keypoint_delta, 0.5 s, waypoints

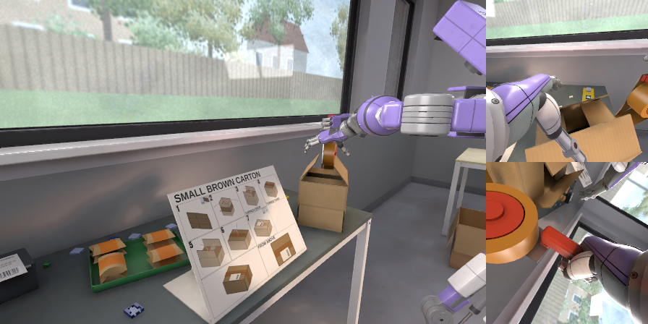R 376 111 1317, -70 15 70, -70 5 -71, 0, tips 35 66 101, 20 38 70, 6 37 67, -9 35 62. L 336 192 1051, 10 86 50, 94 9 -34, 96, tips 15 31 112, 21 -123 113, 4 -125 113, -12 -125 110. Base. Camera 477, 0 22 98, 100 -2 0

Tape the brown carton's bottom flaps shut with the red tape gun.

R502498493487492491489492489t499504497i499504483m499509495r499507484 L500518500t500488508i500521513m500521512r500522511 B500500500
